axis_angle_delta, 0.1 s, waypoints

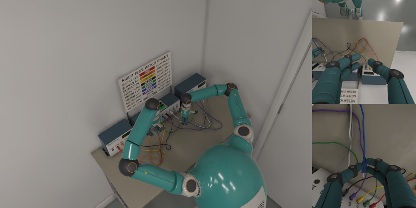R 471 -139 952, 2 2 -100, -67 75 0, 6, tips 0 -11 144, 12 13 146, -12 11 146. L 372 186 1222, 6 1 -100, 0 100 1, 16, tips 0 17 145, 12 -16 146, -12 -17 147. Base. Camera -299 598 2305, 57 -37 -74, -62 -78 -8

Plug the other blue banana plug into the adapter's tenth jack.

right position: 4.9 -4.0 0.1; rotation: 0.00 0.00 -1.00 22.1; gripper: 0.0; thumb: 0.0 1.8 -0.9; index: 0.0 -1.4 -0.6; middle: 0.0 -1.5 -0.7
left position: 0.0 0.0 0.0; gripper: 1.6; thumb: 0.0 0.0 0.0; index: 0.0 0.0 0.0; middle: 0.0 0.0 -0.1
base: 0.0 0.0 0.0
